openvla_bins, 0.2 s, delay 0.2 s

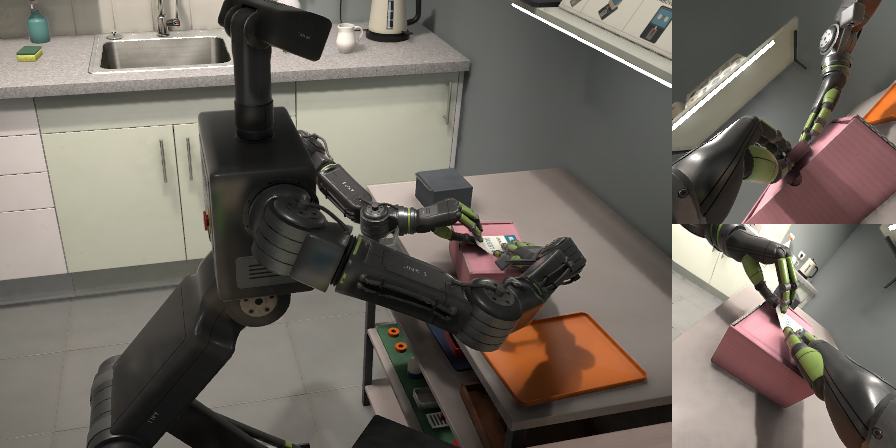R 384 133 1528, -3 72 69, -6 -69 72, 32, tips 56 104 74, 27 145 95, 5 157 98, -17 147 95, -40 122 85. L 304 29 1585, 82 47 33, -57 62 54, 0, tips 16 -42 124, 24 -53 125, 5 -50 125, -12 -45 120, -27 -50 110. Base. Camera 897, 2 -87 -49

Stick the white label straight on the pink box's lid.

128 128 128 128 128 128 78 128 128 128 128 128 128 128 127 129 127 127 129 128 128 128 128 128 128 128 128 128 0 128 128 128 128 128 128 128 128 128 128 128 128 128 128 128 128 128 128
